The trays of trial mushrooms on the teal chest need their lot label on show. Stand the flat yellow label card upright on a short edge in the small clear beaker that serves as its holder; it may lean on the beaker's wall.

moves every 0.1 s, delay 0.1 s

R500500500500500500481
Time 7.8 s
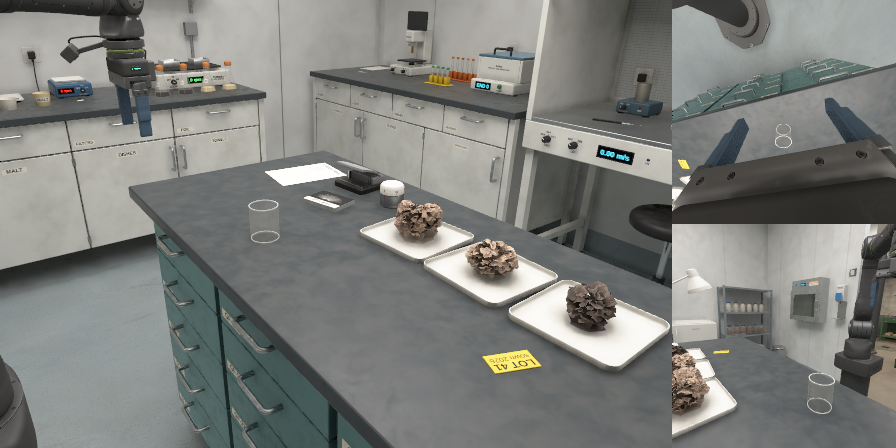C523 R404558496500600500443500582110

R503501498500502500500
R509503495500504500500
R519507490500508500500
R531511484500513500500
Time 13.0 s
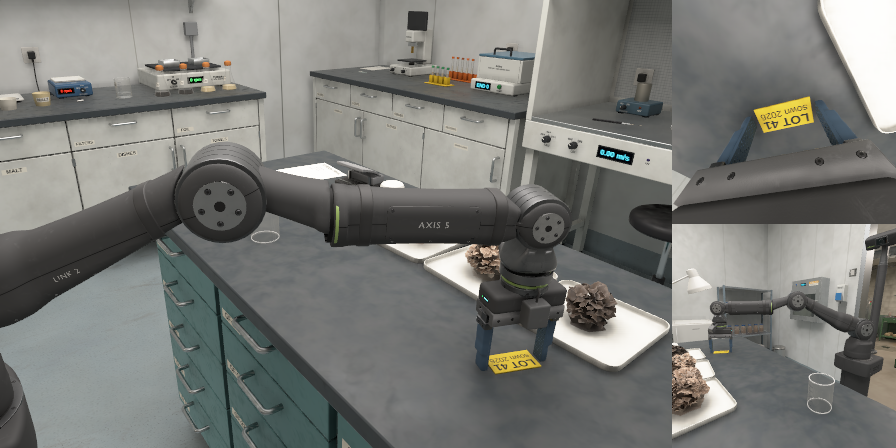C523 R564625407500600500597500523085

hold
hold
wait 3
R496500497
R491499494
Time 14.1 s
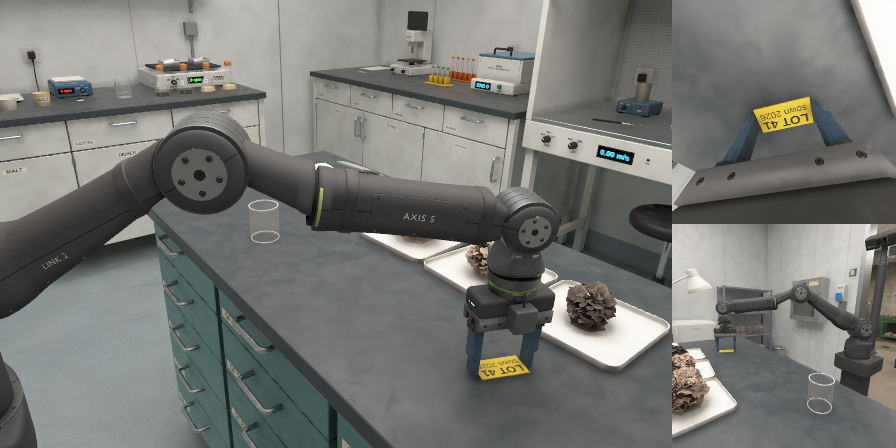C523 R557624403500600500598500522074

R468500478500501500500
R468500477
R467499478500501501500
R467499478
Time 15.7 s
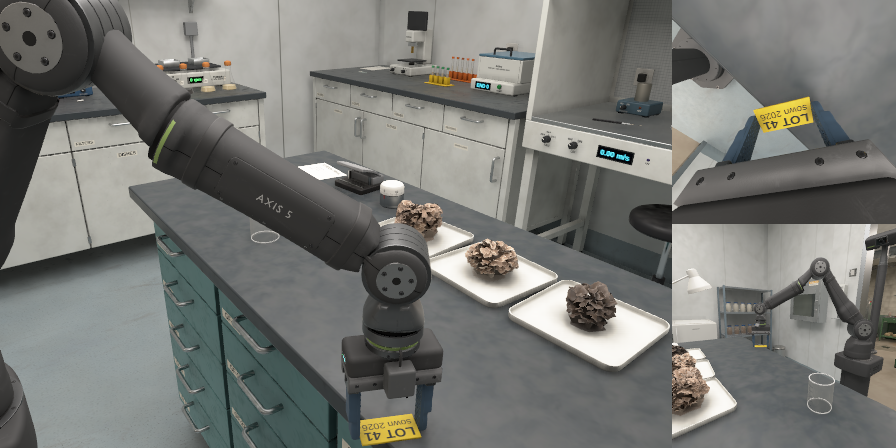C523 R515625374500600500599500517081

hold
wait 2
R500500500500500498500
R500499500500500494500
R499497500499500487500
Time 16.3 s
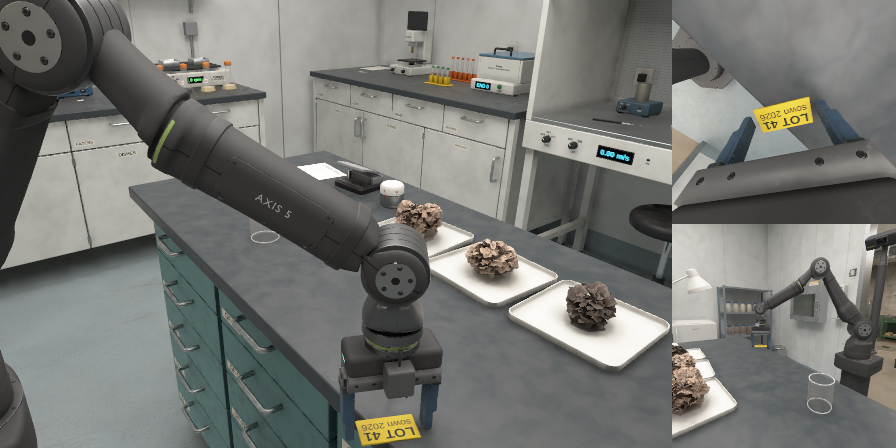C523 R515625374501600500599499517088

R497497500498500481500
R495498499498500476500
R493499498497500473500
R491499498497500472500
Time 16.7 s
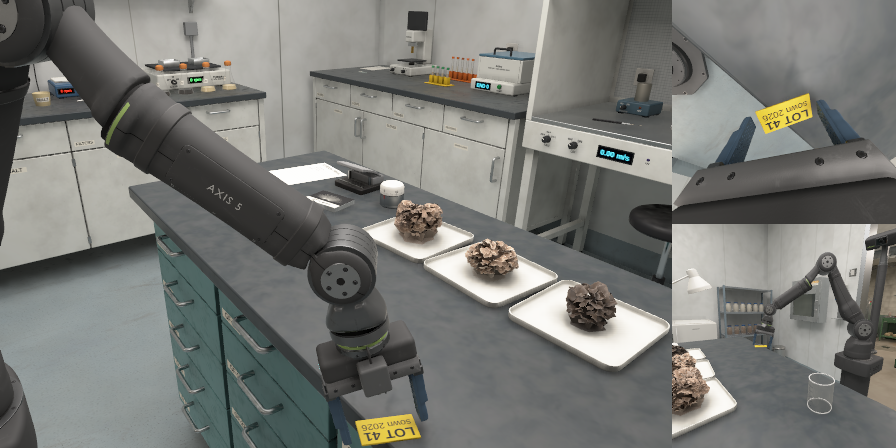C523 R514624374533594497593468518088

R491499498497500472500
R491499497497500472500
R492499497498500472460
R495500498503498473460
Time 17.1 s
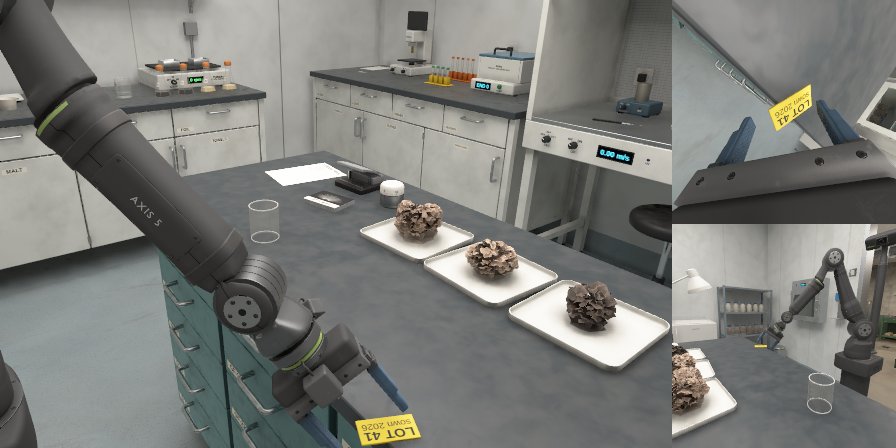C523 R509623373569572493572434520088

R498500499508495474460
R500500500513493476500
R502501501514492478460
R502501500512493480467
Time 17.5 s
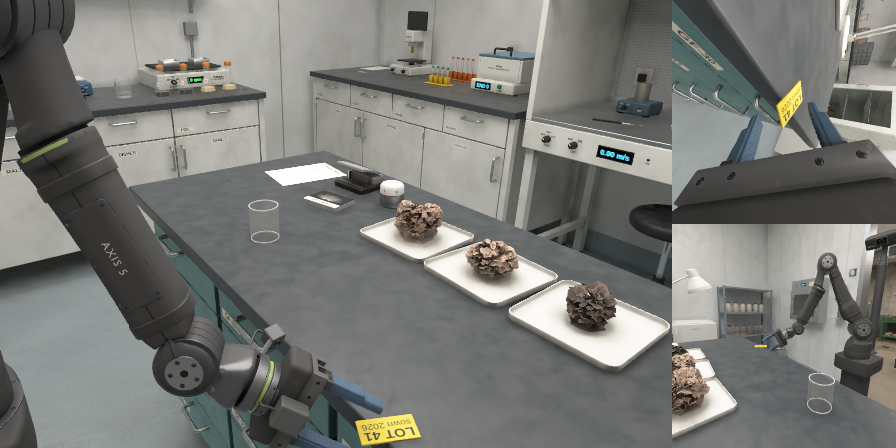C523 R508624373590542507541410513044

R502500500509495484500
R502500500506497489500
R501500500503499492500
hold
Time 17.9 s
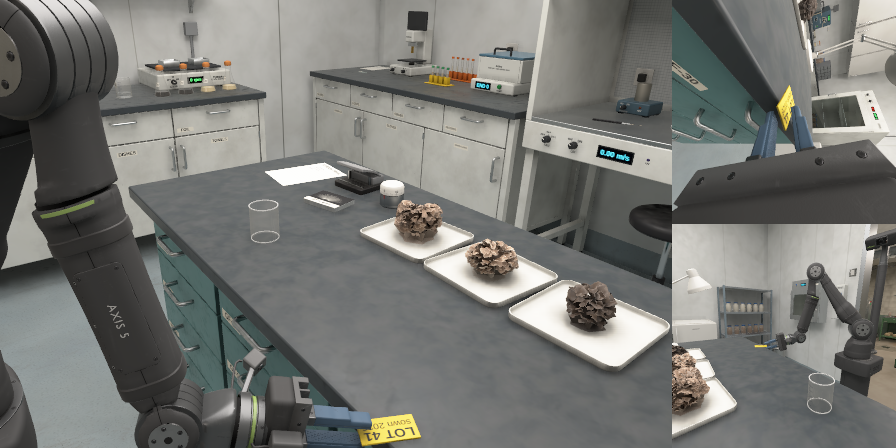C523 R509624373596523517522403504022

hold
hold
R500500500500500500478
hold
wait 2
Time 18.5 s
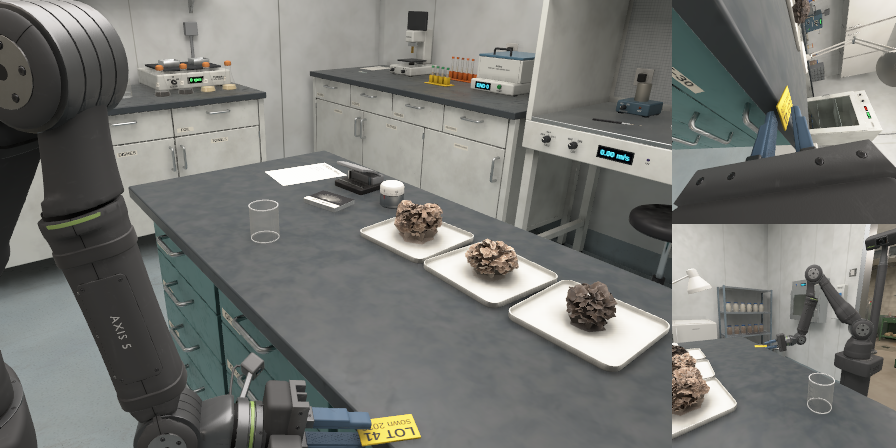C523 R509624373597519517519402503022

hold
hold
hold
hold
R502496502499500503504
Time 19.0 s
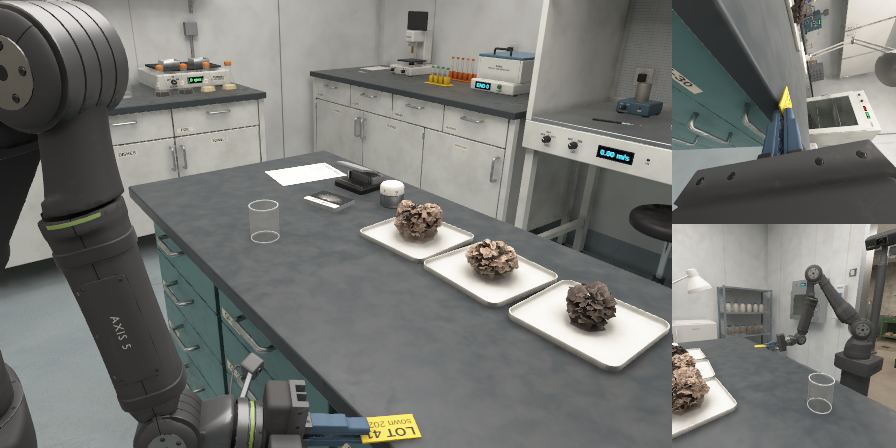C523 R509623373597518517518402503003

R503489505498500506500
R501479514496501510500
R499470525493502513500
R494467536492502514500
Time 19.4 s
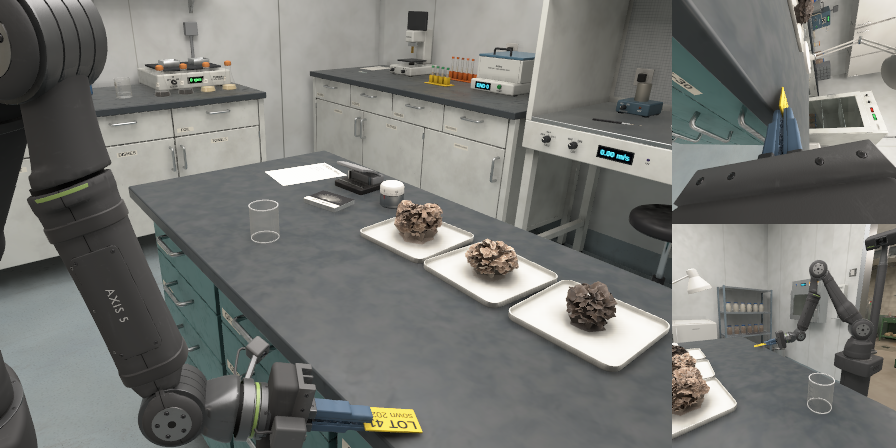C523 R509617377594529514529404507003

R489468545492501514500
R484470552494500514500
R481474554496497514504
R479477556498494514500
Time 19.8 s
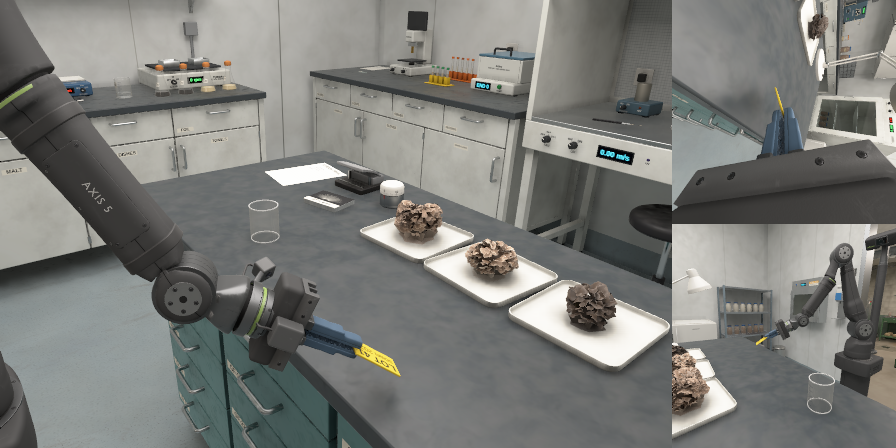C523 R505605394588547509546412516005

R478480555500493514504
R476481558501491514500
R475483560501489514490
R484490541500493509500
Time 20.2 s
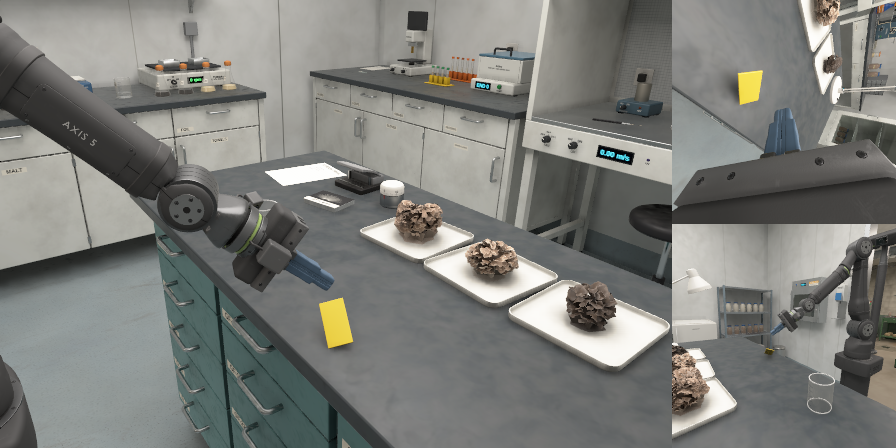C523 R495595419574565518561424522000

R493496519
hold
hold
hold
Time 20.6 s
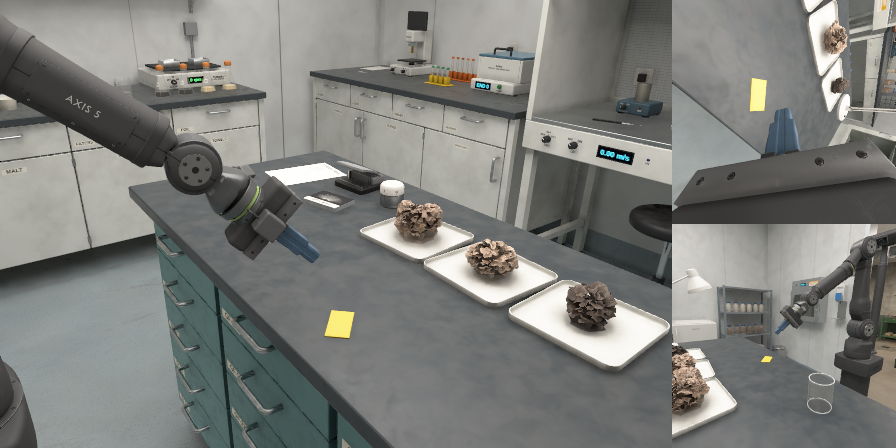C523 R491592430568570522565429526000

R500501500498498501540
R501504500495496503540
R503507500491493505540
R505510501487490507540
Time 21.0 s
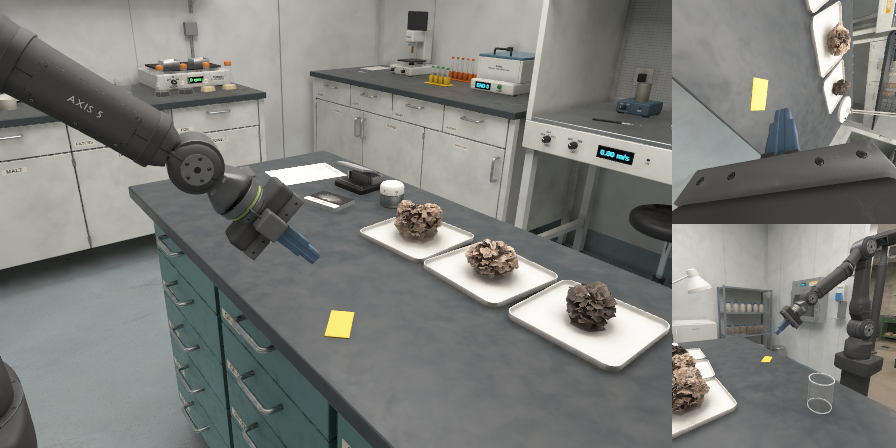C523 R491593430565573521566432533000

R507513501485486509540
R509515501484484511540
R509515502484483512540
R509515502485481512521
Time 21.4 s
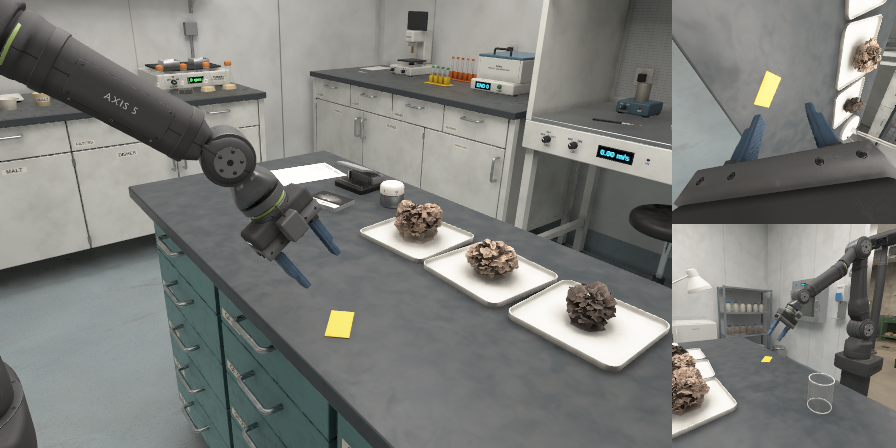C523 R495599430549586515564453561080

R509516502487481512500
R510517502488480513500
R509518501489479513500
R507519501490479513500
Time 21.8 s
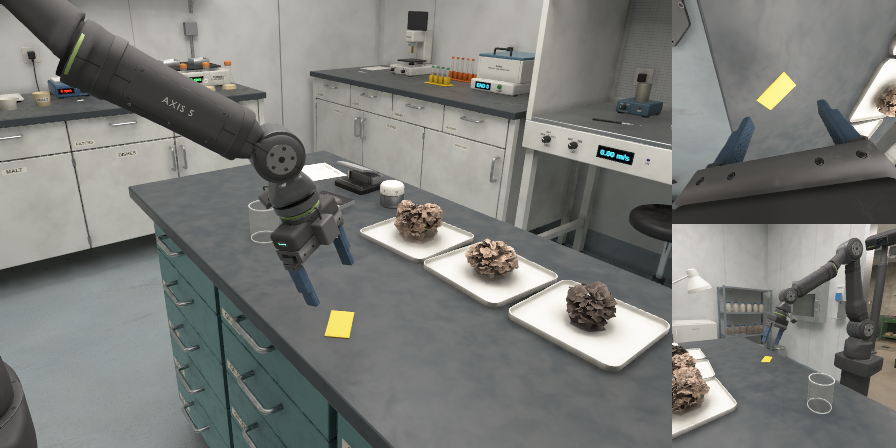C523 R499606431527596508548479585091

R505520501492480513500
R505521501493481513500
R503519500495484511500
R501517500497488509500
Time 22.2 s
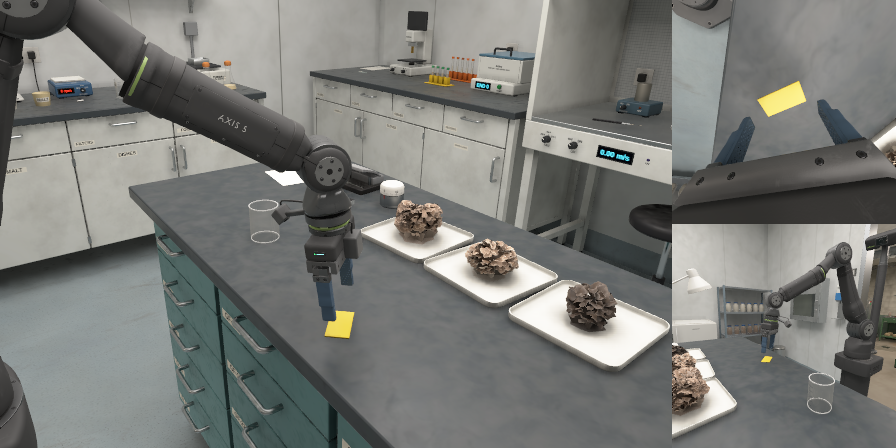C523 R501615431507600502523497597091

R500514500498493505500
R500510500
R500506500500500500500
hold
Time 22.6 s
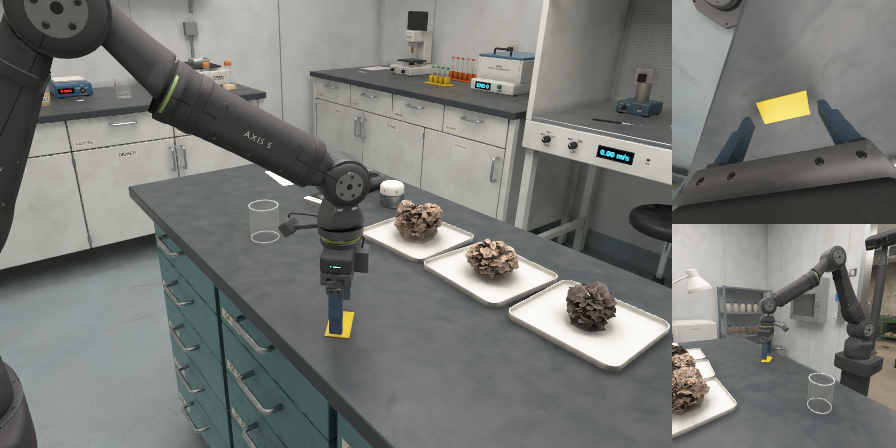C523 R501620431500600500514500599091

R500501500
hold
hold
R500503500
R500507500500500500494
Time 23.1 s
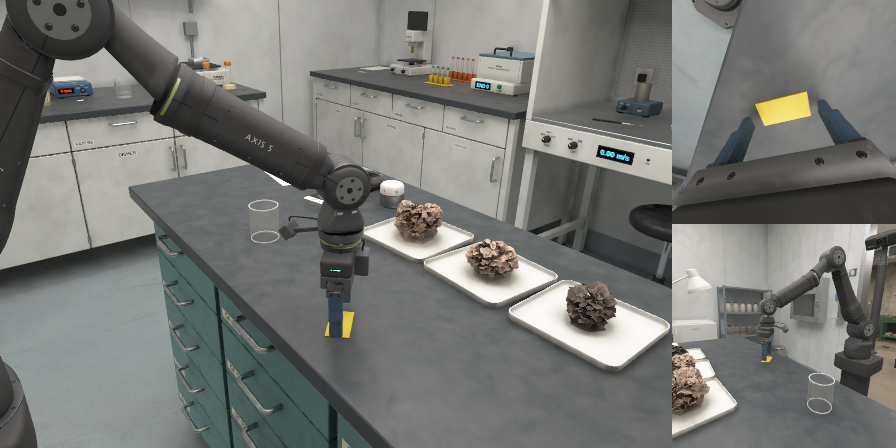C523 R501621431500600500515500599091

R500508500
R500507500
R500505500
R500503500
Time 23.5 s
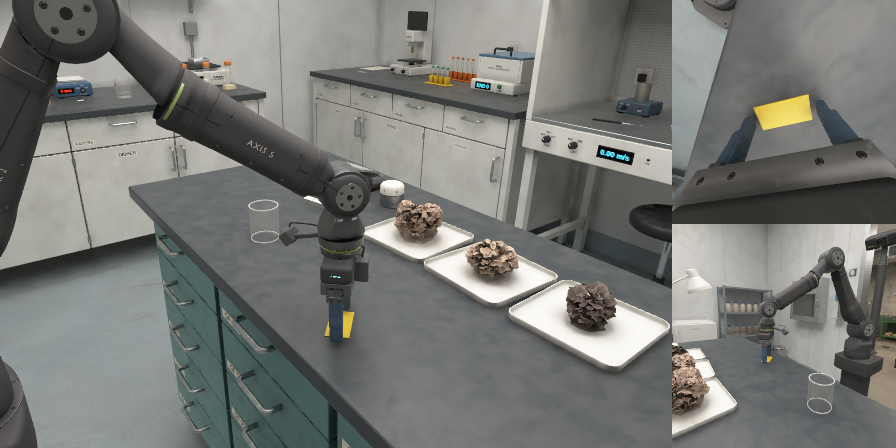C523 R501624431500600500515500599085

hold
hold
R500501500500500500485
hold
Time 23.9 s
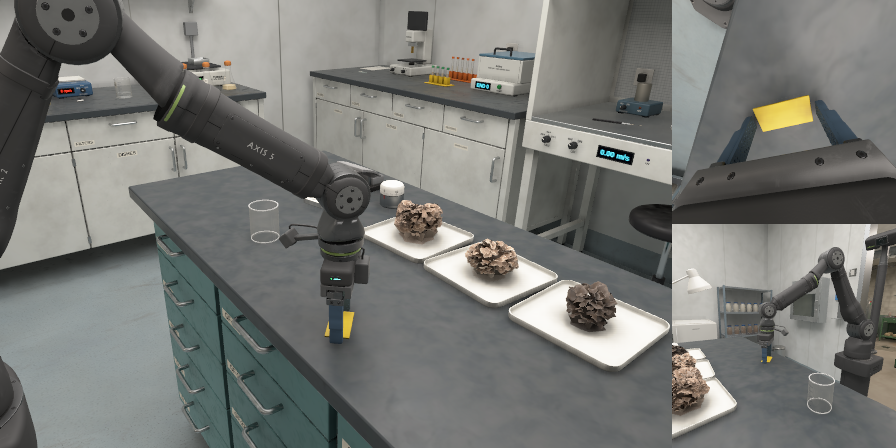C523 R501625431500600500515500599074

hold
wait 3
R498500499500504500500
R495499497500508500500
R491498494500515500500
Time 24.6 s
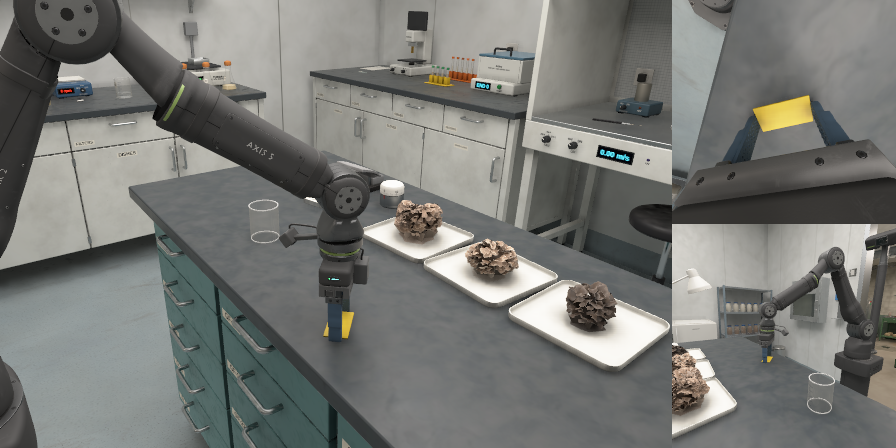C523 R500625431500600500519500598074

R488496492500523500500
R486497491500528500500
R484499490500531500500
R484500489500531500500
